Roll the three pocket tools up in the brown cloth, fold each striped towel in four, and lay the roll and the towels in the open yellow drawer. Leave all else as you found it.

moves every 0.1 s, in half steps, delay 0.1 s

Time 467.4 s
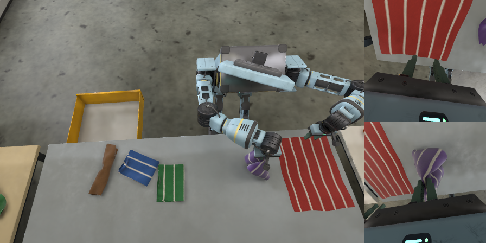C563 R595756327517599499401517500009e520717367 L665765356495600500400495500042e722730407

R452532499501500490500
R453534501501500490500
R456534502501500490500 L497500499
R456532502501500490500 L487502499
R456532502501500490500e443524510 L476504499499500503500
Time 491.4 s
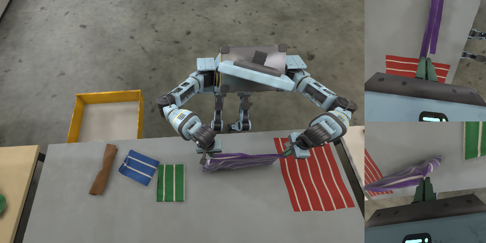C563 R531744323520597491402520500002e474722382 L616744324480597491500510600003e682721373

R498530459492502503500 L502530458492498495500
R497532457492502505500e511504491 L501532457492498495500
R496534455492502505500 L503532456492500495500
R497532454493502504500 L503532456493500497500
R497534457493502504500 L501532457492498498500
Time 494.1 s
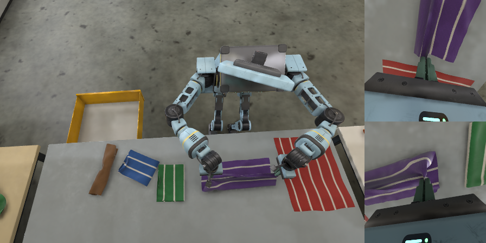C563 R531778308503600491400502494002e482733375 L615778311491599490494509599003e677734368

R499534536510502512500 L498536534510500501500
R501534535510500512500 L500538533512500500500
R501534535510500512500 L500534531512500500500
R500536538507500512500 L498536530510500501500
R500536538503500512500 L498534530507500500500
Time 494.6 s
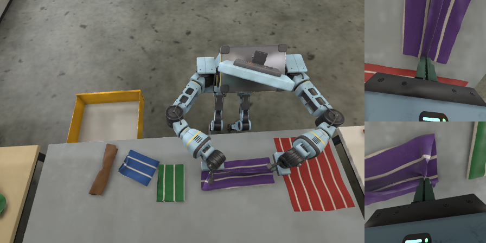C563 R531787318492600499401491494002e481735375 L614788320490600499494500600003e680740368

R499534536500500514500 L499532529507500500500
R500532533500500514500 L500528526506500501500
R500526526501500509500 L500522519506500501500
R499520517500500504500 L500516514504500500500
R500516512500500500500 L499510510504500500500
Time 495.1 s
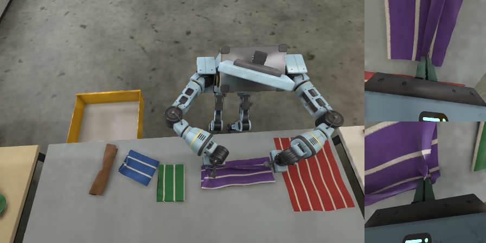C563 R531795326482598499402482494002e479738375 L614795326490599504494495600003e682744369

R501514509501500494500 L500508507
R499512506501500494500 L501506506503500501500
R499510506500500493500e490500506 L501506506
R499508503499500491500 L500506504503500501500
R498508501501500490500
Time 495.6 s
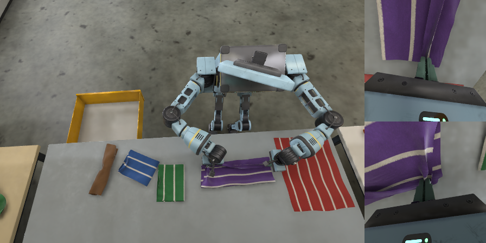C563 R531798327488599499401488494002e477739377 L614796328489599507494493600003e682745369

R500508500501500487500 L498502501
R500508500501500487500
R500506500501500490500 L500502500
hold
hold
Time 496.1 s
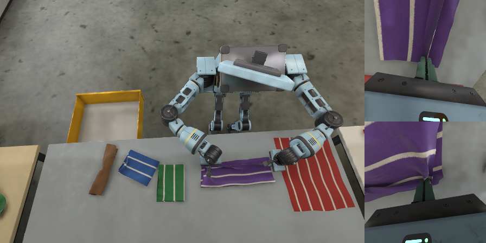C563 R531799327497600499400497494002e474741379 L614796328489599507494492600003e682745369

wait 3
R500506500501500497510 L500502500
R497506499500500493508 L500502500500500500506
R494506499 L499502503
R493504500502500499508 L499500503500500500506
R491504501 L499500503
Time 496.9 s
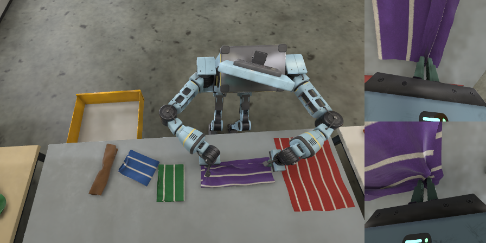C563 R530799327500600500400500494011e472741380 L614797328489599507494492600013e683745369

R488504500500500500509 L499500503500500500506
R487504501 L500500504
R487504501500500500507 L500500504500500500506
R488504500 L499500506
R490504499501500502507 L499500506500500500504
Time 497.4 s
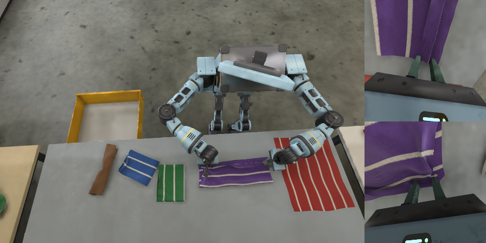C563 R528799327500600500400500494032e470742382 L614797329489599507494492600026e683745370

R491504501 L500500507
L500500507e503492501
R496500500 L500500512
R496496500 L499500517500500500497
R497490499 L498500520
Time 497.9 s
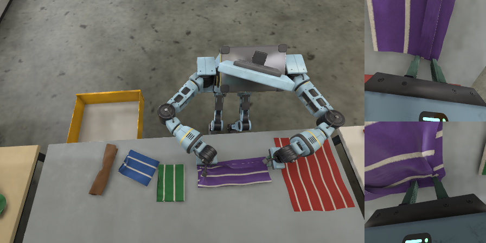C563 R526799328500600500400500494039e470742382 L614797332489599507494492600030e685744370

R499486498499500498503 L499500522
R499482498499500498503 L500500523
R499478498 L499500524
R499476498 L499500522
R497476499 L502498518
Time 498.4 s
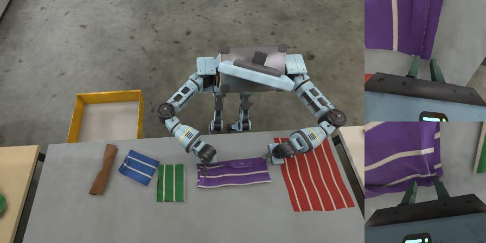C563 R526794327500600499400500494042e470740383 L614797338489599507494493600027e688745372

R497474499 L503486512
R496468500500500500505e499478503 L502474511499500498500
R493464500 L503460508497500499500
R493462500 L504452507497500499503
R496468500 L504454507498500501500
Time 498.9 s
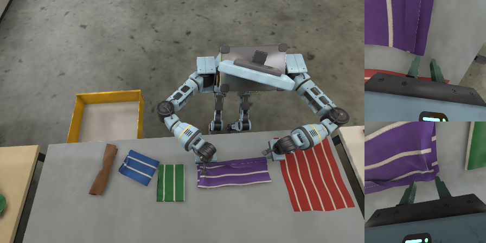C563 R524786327500600499400500494047e469735383 L615790341490599505494494600027e689740373

R496470500 L503460505498500501500
R497482499 L502476503
R500494500502500499503
R500502500
hold
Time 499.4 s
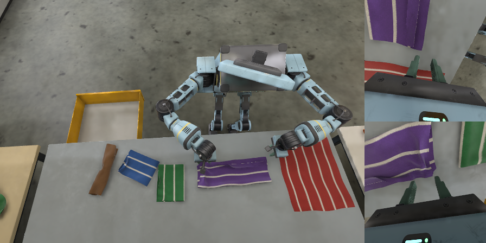C563 R523781327501600500400501494047e469734383 L615783342490599504494495600030e690738373

hold
R500500500
hold
hold
R507504496499500498490 L504496500501492497503
R515510490500500496480 L510492501500482496504
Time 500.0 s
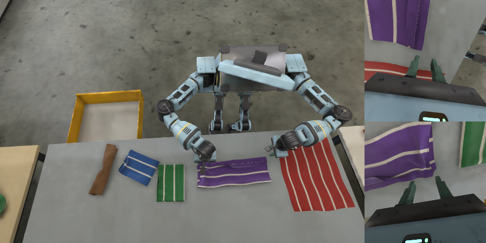C563 R524781327501600500400501494041e469734383 L616783342490599504492495600032e690738373

R522516486501502494500 L513490501501480494500
R525516484501500494491 L514488503501480494500
R528518485499500494500 L514486503501478494500
R528520485499500494490 L515486505501478494504e509482506
R528520485500500493500 L518484505501480494500
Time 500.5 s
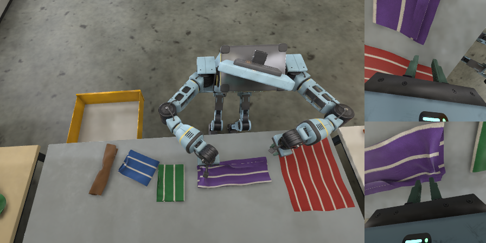C563 R531786323507600500400507494011e474737380 L619780343494600504472495596038e692735374

R526520486501500494488e518506487 L519484504501480494500
R526518489499500494500 L521484503502480496500
R525520491499500494500 L522486505502480496503
R520520494501500494500 L525486506501476497500
R518520498500500496500 L529486505501472497500
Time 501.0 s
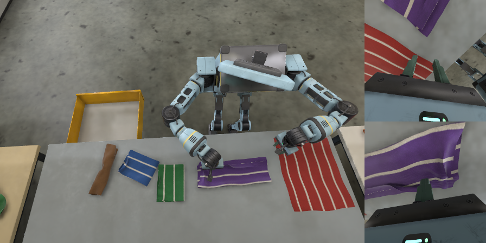C563 R537791320512599501401512494000e477740377 L625776344497600504453495588041e695732377

R516520499500500496500 L535486507499470498500
R513522501 L539484509500470500500
R513518501501500497500 L543484508500470500500
R514516503500500496500 L545486507500470500500
R517512504500500496500 L542490507500470500500
